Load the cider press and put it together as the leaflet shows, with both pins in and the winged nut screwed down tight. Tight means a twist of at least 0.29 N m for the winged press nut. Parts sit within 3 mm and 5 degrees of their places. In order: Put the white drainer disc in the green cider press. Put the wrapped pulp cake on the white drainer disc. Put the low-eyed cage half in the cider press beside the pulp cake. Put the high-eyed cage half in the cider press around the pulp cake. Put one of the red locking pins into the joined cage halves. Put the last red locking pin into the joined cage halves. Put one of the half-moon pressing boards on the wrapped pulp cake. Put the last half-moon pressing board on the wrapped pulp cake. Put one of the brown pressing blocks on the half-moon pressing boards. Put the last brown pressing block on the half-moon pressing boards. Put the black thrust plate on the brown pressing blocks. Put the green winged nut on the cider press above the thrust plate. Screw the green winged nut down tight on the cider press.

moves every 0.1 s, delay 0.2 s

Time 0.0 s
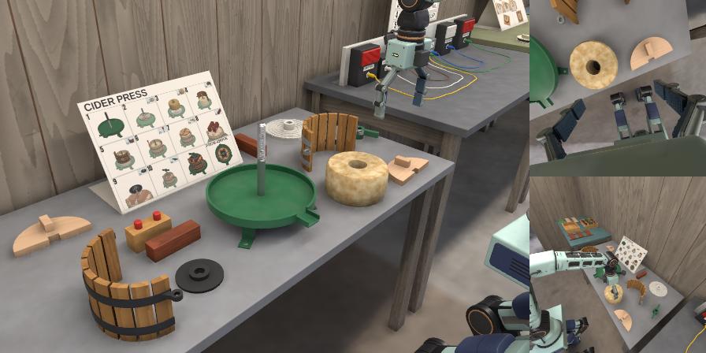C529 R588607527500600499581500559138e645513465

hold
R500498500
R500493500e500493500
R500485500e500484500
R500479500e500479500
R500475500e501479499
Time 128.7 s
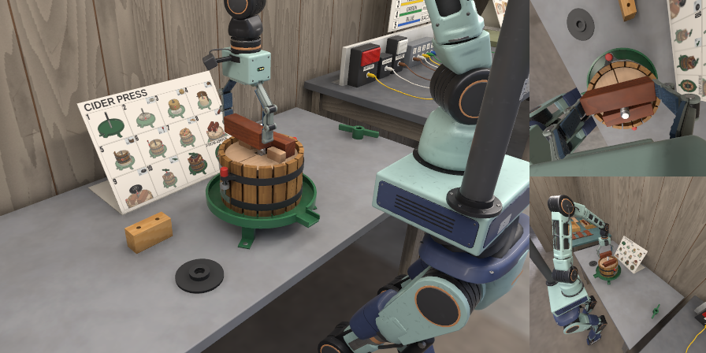C529 R492606491501600499432501573129e558487461

R500502500500500500500
R500500500
hold
hold
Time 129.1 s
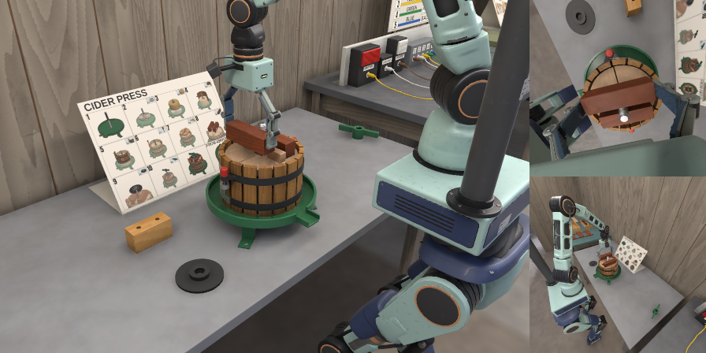C529 R493609491501600500430501572129e557488462

hold
R502505503
R504511506499499501500
R503515506
R501515502
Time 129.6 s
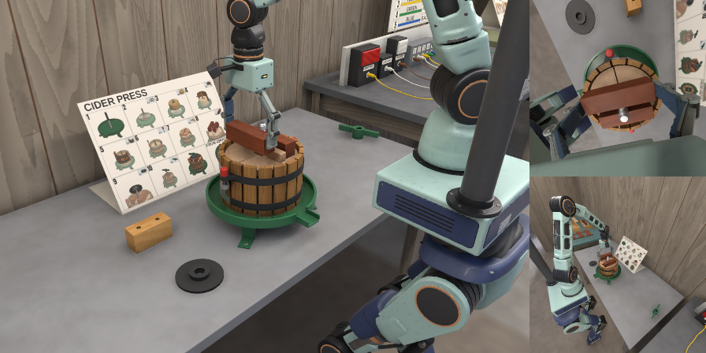C529 R493610492501600500430501571129e556488462

R500513499
R500509500
R500504501
hold
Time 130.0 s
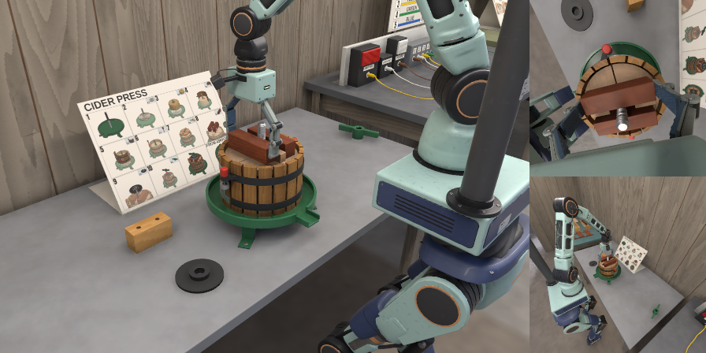C529 R494616493501600499430501571129e554489463

hold
hold
hold
R500500500500500500515
hold
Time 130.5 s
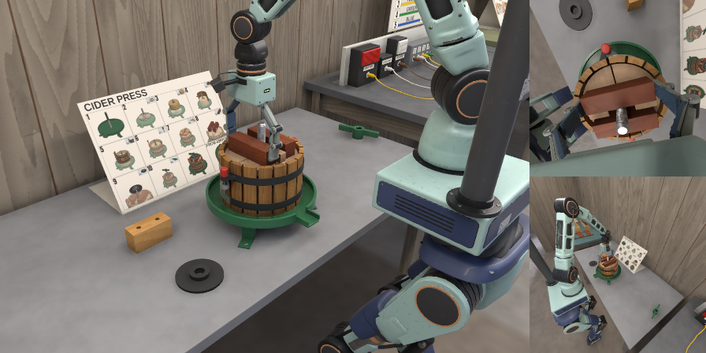C529 R494617493500600499430501571129e553490463

hold
hold
R499495498500501500500
R498487495500503500500
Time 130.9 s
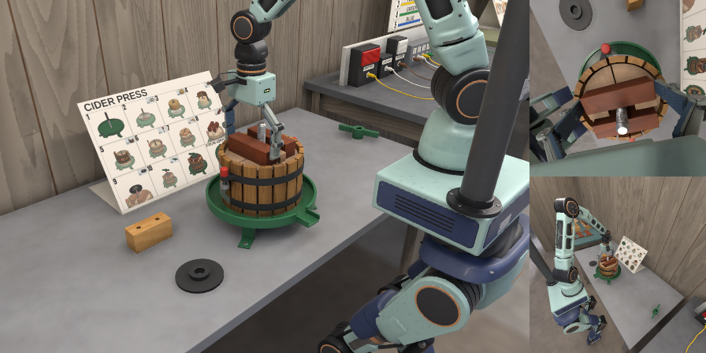C529 R494617493500600499430501571138e553490463

R494481486500508500500
R488480474500514500500
R481484462501521499500e501500479
R477491454501525499500e494505475
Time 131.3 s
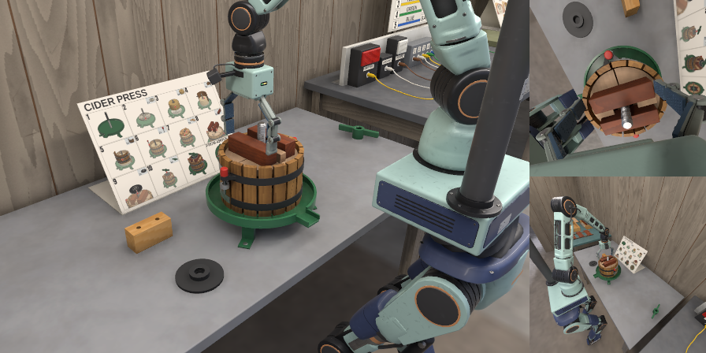C529 R492611489500600499436501577138e556488462

R476501450500527500500e488508475
R475509449500528500500
R476517451500527500500
R477525453500526500500
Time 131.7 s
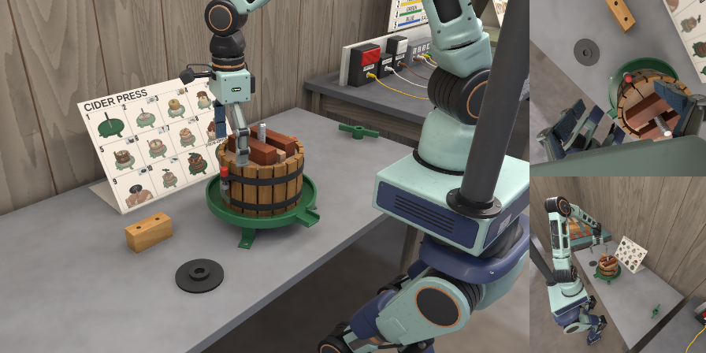C529 R482609469501600500470500595138e554490452

R480532457499524501500
R481539461499521501500
R484546467499518501500e474530474
R487552474500514501500
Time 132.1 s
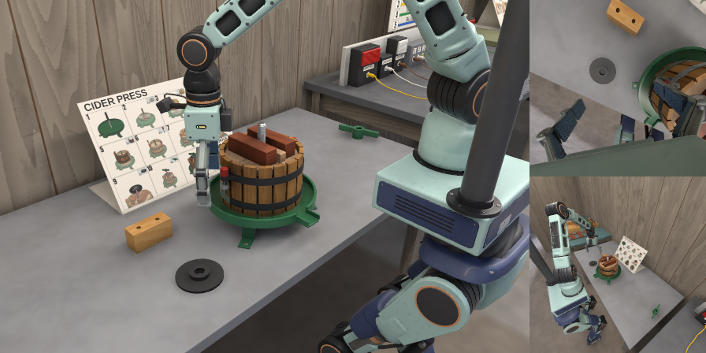C529 R472620450501600501507499600138e544498440

R492551483500510501500
R495547491499506501500
R497535497
R499523499
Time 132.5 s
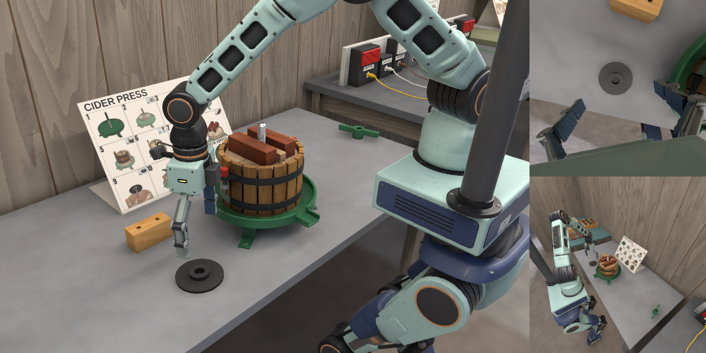C529 R467644439502600501527499596138e530515430

R500512500
R500505501
R500501501500500500500
R500500500
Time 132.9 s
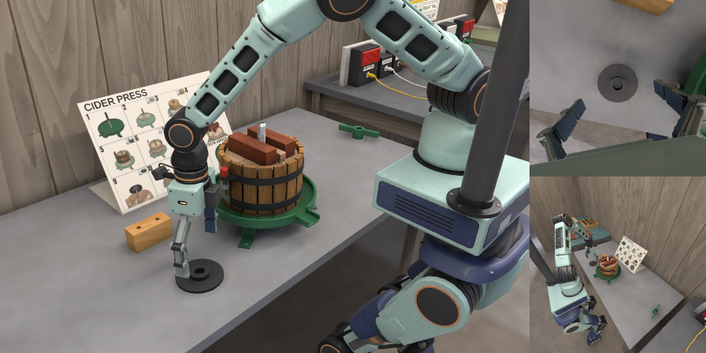C529 R467651439501600500527499596138e528518430

hold
hold
R500507500500500500460
R500515500500500501460
R500518500500500501460
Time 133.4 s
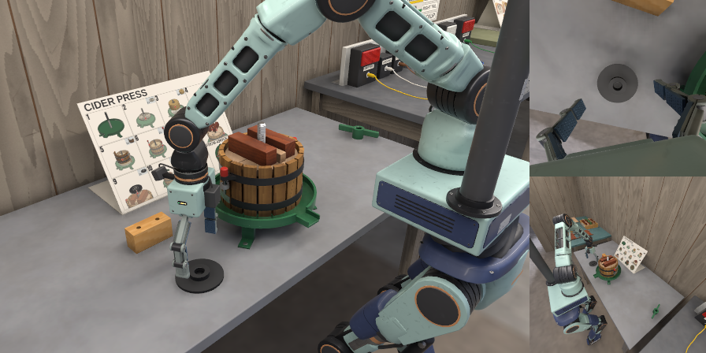C529 R467651439501600500527499596138e527519430

R500515500500500500460
R500512500500500500460
R500509500499500500465
R500505500
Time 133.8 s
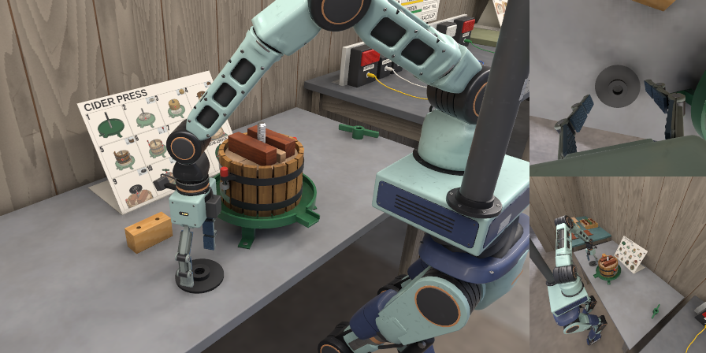C529 R467658439501600501527499596104e525522430

hold
hold
hold
hold
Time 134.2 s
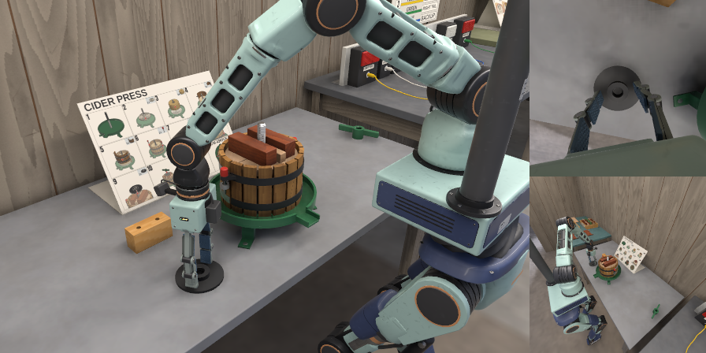C529 R467660439501600500527500596069e524524431

R500500500501500500460
R500500500500500500460
R500500500500500500460
R500500501500500500460
R500500500500500500460
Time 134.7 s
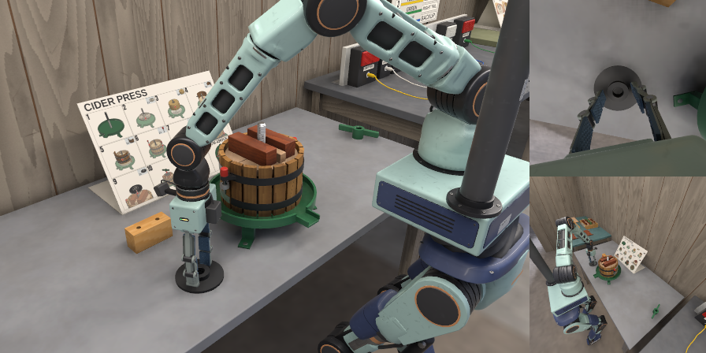C529 R467660439501600500527500596046e524524430

R500500500500500500490
R501495500500500500490
R501484500500500500490
R501468502
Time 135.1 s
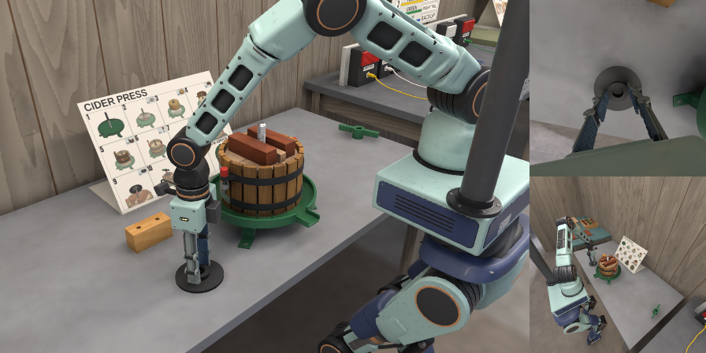C529 R467660439501600500527500596043e524524430

R502452506e521472501
R506444511
R509439517
R513440523
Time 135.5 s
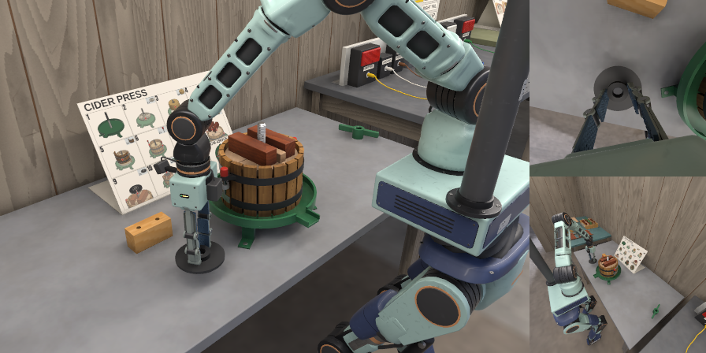C529 R468645441500600500527500596043e529516431

R515442528
R518444533
R520447537
R521450541e531476519
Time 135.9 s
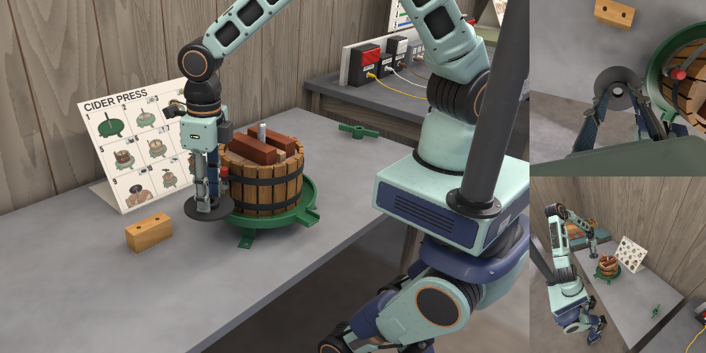C529 R474620451500600500527500596043e543500437

R522455542
R524458545
R526462549
R527469551
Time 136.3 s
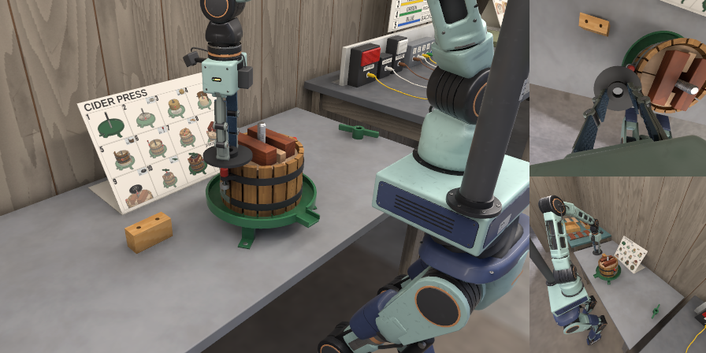C529 R485597471500600500527500596043e560487449

R528476552
R524489547
R519504536
R512513524
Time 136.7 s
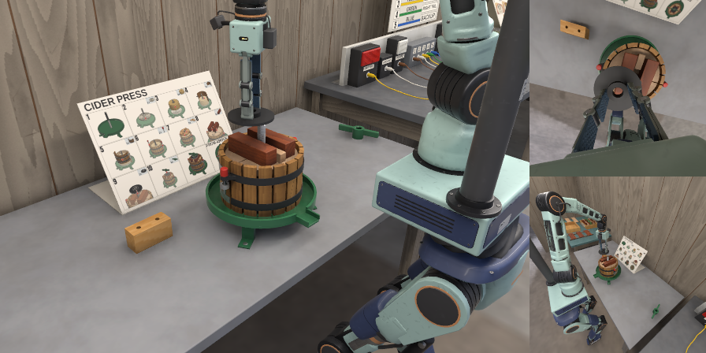C529 R495587490500600499527501596043e568483456

R506515512
R502511504
R500505500
R500500500
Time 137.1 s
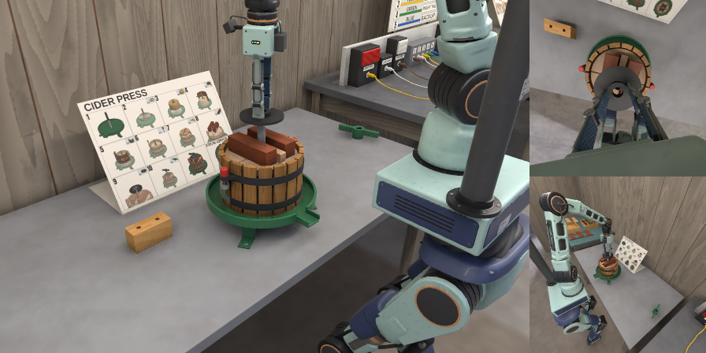C529 R500593498501600499527500596043e567484459

hold
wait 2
R500501500
R500504500500499500500
R500507500
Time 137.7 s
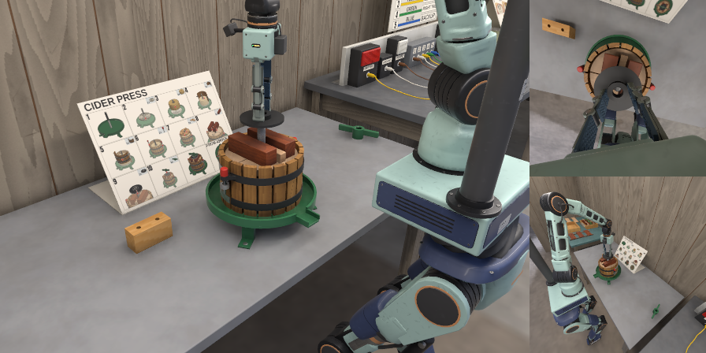C529 R500594499501600500527500596043e567484458

R500508500
R500509500
R500511500
R500512500
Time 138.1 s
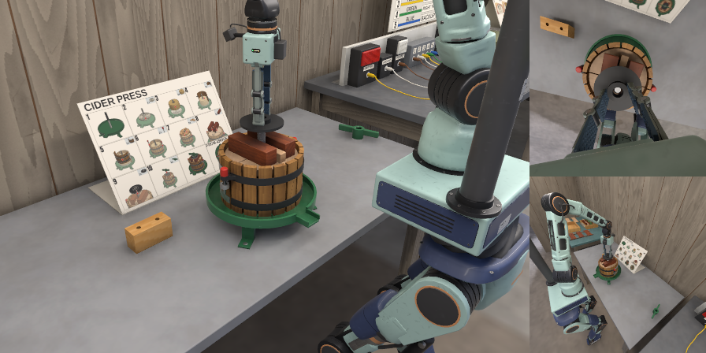C529 R500597499501600500526500596043e565484458

R500513500
R500512500
R500510500
R500506500
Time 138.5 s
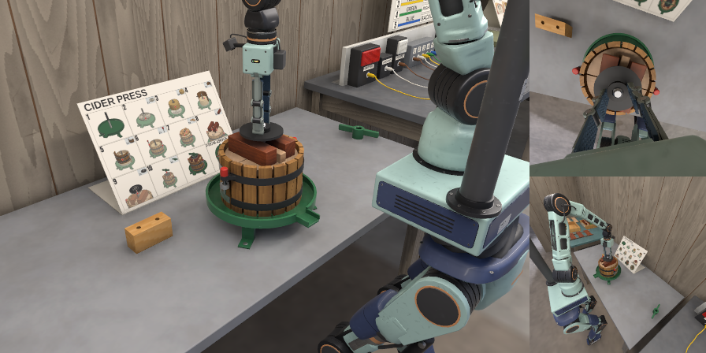C529 R500603499501600500526500596043e562486458

hold
hold
R500499500
hold
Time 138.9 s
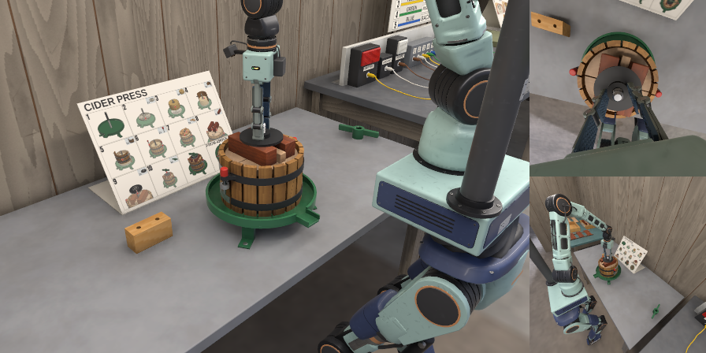C529 R500606499501600500526500596043e560486458

hold
hold
R500500500500500500525
hold
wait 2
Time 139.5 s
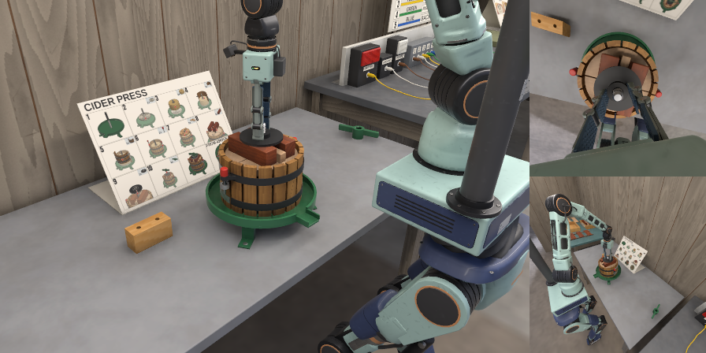C529 R500606499501600500526500596054e560486458

hold
hold
R501497501
R502488503
R506479508500501500500
